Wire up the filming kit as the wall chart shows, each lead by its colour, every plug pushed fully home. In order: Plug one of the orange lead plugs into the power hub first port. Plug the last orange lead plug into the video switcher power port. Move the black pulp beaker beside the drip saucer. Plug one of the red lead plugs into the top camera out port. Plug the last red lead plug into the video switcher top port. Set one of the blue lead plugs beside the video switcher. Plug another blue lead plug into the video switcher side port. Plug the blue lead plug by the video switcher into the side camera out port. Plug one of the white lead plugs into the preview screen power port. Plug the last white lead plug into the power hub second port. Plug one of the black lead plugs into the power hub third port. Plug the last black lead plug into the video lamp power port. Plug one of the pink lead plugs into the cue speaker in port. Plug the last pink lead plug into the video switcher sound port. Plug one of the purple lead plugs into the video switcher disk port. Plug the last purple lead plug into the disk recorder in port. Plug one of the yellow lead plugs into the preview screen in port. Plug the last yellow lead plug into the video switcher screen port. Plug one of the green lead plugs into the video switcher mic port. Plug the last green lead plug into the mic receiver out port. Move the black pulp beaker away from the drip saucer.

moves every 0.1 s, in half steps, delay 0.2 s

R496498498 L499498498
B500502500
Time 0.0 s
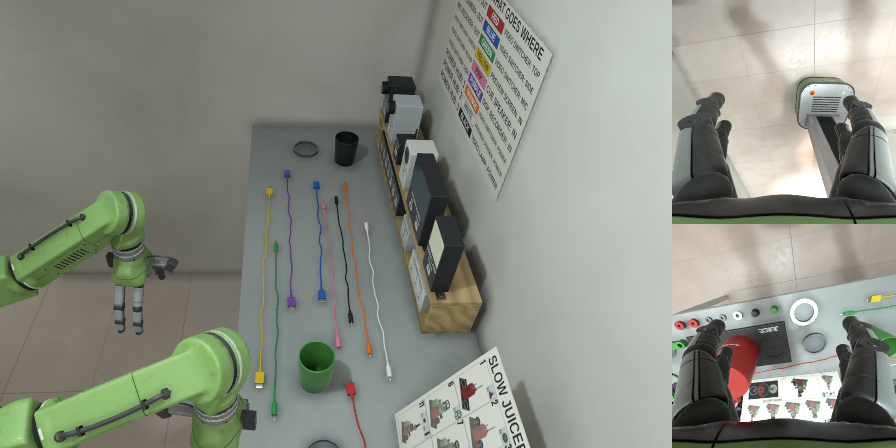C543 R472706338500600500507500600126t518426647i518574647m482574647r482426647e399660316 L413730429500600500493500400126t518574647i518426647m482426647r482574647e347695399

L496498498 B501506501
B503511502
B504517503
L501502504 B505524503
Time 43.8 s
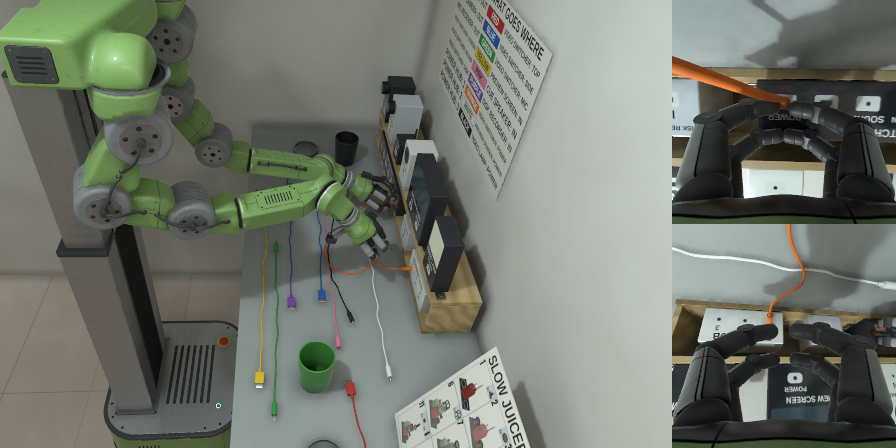C543 R548740491562576516475500597010t518487631i518513631m482514631r482487631e437687455 L565754558592539504495500600008t517512630i518487631m482493630r482507630e432710549

Lt500501500i500501500m500496500r500504500
Lt501499501i500501500m500496501r500505501
Lt501499501m500496501
L496498501
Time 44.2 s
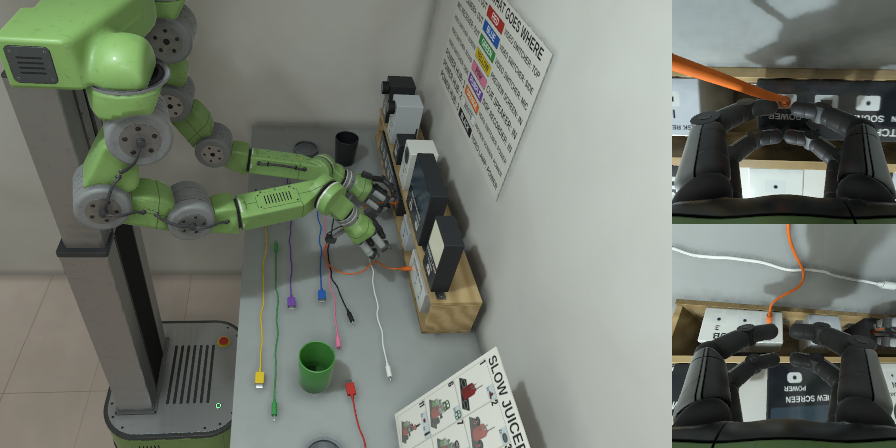C543 R548740492562576516475500597010t518487631i518513631m482514631r482487631e437687455 L565754558592539504495500600011t518514630i518487631m482490630r482510630e432710549

L488490501
L476482504499500503500
L459470521498504508500r500501500
L445458537500508514500t500503500i500498500m500497500r500503500
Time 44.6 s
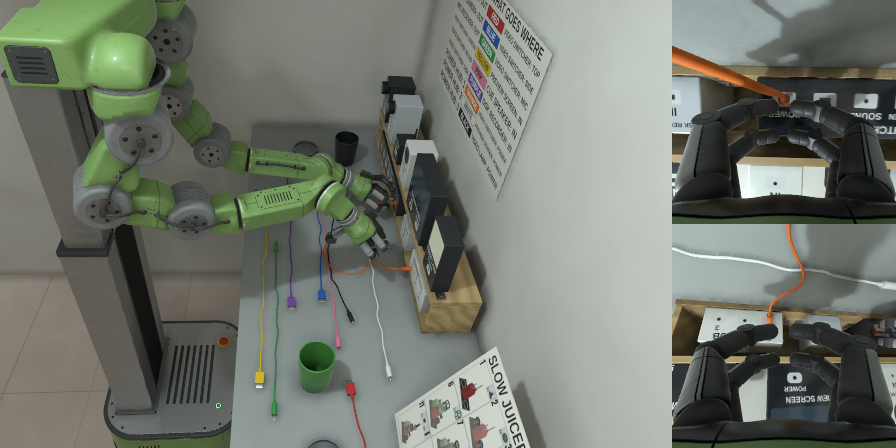C543 R548740492562576516475500597010t518487631i518513631m482514631r482487631e437687455 L563753558592539504495500600010t518513631i518487631m482487630r482512630e431710549

L440452558500512522500t500508500i500492500m500492500r500509500
L442452571501516526500t500513500i500487500m500487500r500513500
L446456580500518529500t500516501i500483500m500483500r500517500
L450460587501518530500t500515506i500482508m500482508r500518508
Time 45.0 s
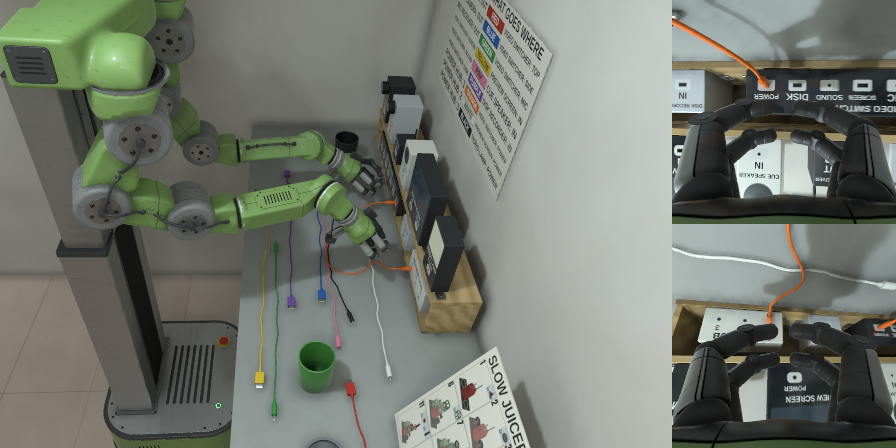C543 R548740492562576516475500597010t518487631i518513631m482514631r482487631e437687455 L552745567586551499502500600020t518518631i518482631m482483630r482517630e423710550

L453462590504520534500t500515512i500482515m500481515r500519515
L456464591505520533500t500516514i500482514m500482514r500518514
L457468593505520533500t500517509i500483508m500483508r500517508
L458470591506518534500t500517503i500484502m500484502r500516502
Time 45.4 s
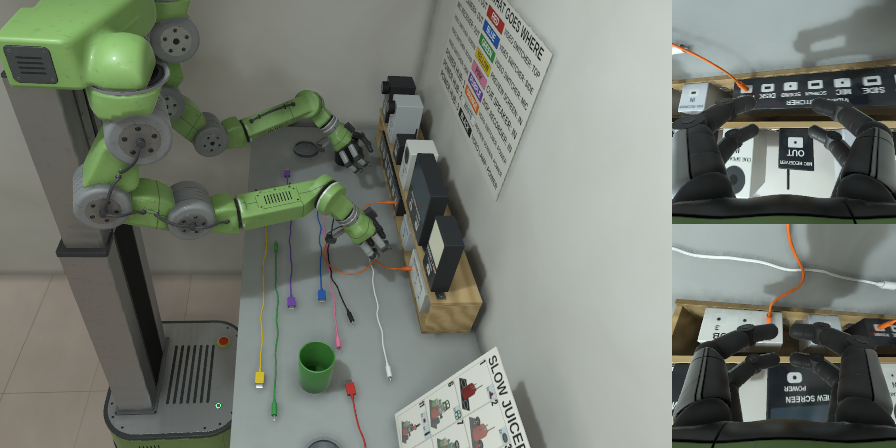C543 R548740492562576516475500597010t518487631i518513631m482514631r482487631e437687455 L540737587570570488517500599069t518542643i518456644m482456644r482544644e430705557

L459470593509518535500t500517500i500484500m500484500r500516500
L461470592511520534500t500512500r500511500
L462470589510518532500m500494500
L465474584511518531500
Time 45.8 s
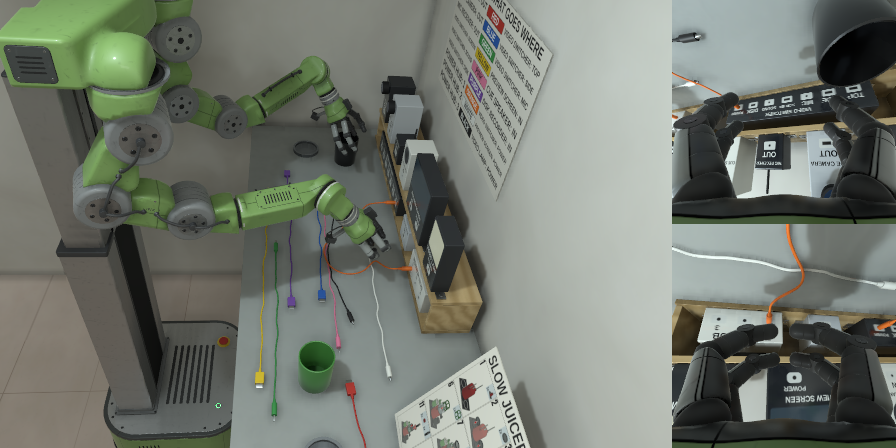C543 R548740492562576516475500597010t518487631i518513631m482514631r482487631e437687455 L532732604553583484529500596106t518561647i518439647m482439647r482561646e438698567

L469478572511516527500
L475482556509512520500
L483486538507508514500
L489490522506504508500
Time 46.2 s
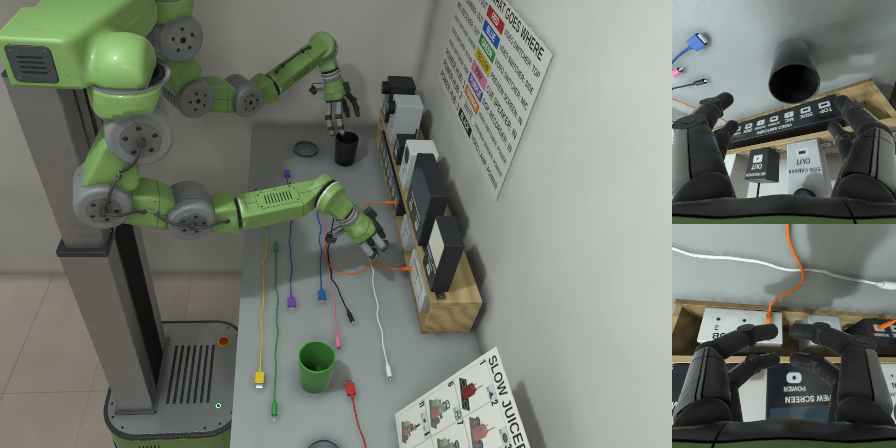C543 R548740492562576516475500597010t518487631i518513631m482514631r482487631e437687455 L525728621534593485541500591113t518565647i518436647m482435647r482565647e448688579

L494494509503502505500
L496496501
hold
hold
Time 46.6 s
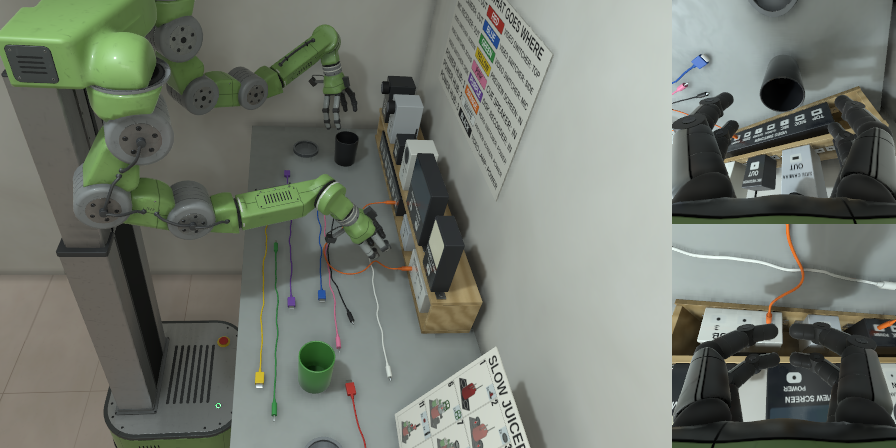C543 R548740492562576516475500597010t518487631i518513631m482514631r482487631e437687455 L523727626528595486543500590113t518565647i518436647m482435647r482565647e451684583

hold
hold
hold
L499498496
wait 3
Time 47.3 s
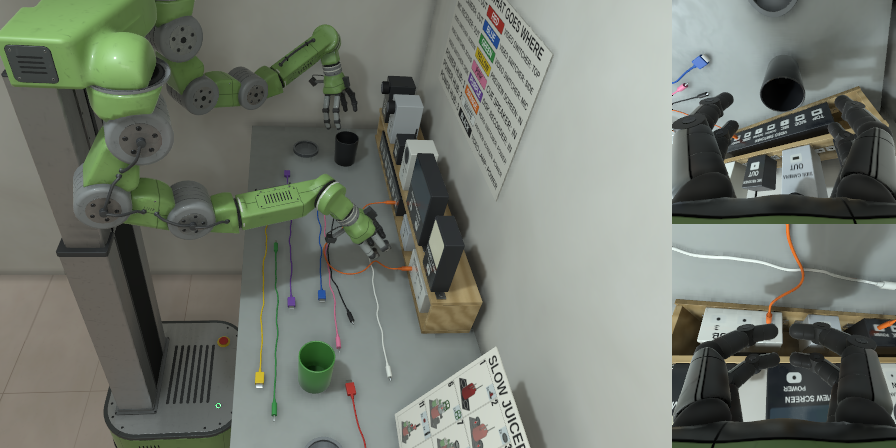C543 R548740492562576516475500597010t518487631i518513631m482514631r482487631e437687455 L523727626528595487543500590113t518565647i518435646m482435647r482565647e451684583

L502502496499500498500t500499500i500501500m500501500r500499500
L505510494
L509524492499500496500
L514536488498500494500
L515548487497500492500
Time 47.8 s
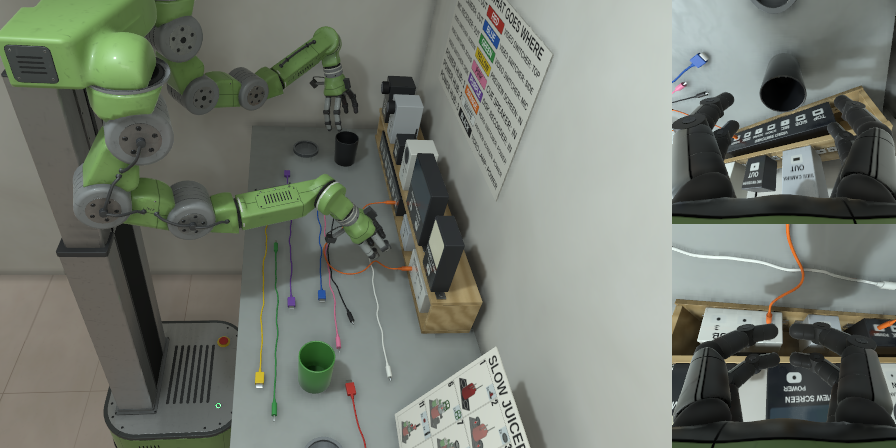C543 R548740492562576516475500597010t518487631i518513631m482514631r482487631e437687455 L525729625529595486543500590111t518564647i518436647m482436647r482564647e451685583

L515554487
L510556490499498496500
L507552493499498496500
L503544493499500496500
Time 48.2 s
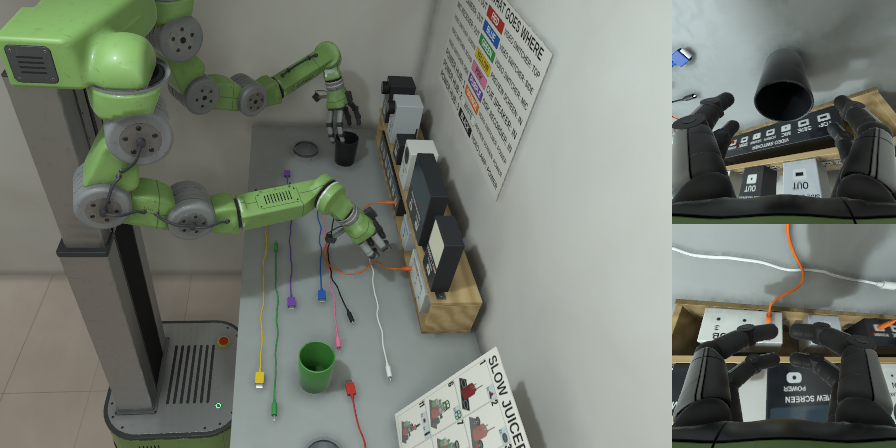C543 R548740492562576516475500597010t518487631i518513631m482514631r482487631e437687455 L528739623532593484544500590111t518564647i518436647m482436647r482564647e451689582

L501534494
L499522496
L499512498
hold
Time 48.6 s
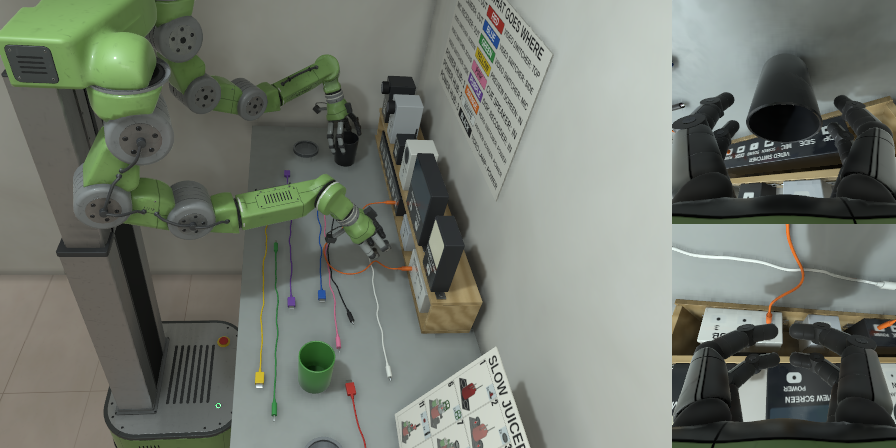C543 R548740492562576516475500597010t518487631i518513631m482514631r482487631e437687455 L529749622534593483543500590111t518564647i518436647m482436647r482564647e450692581

L496500498
L498498497
hold
Lt500498500i500503500m500503500r500497500
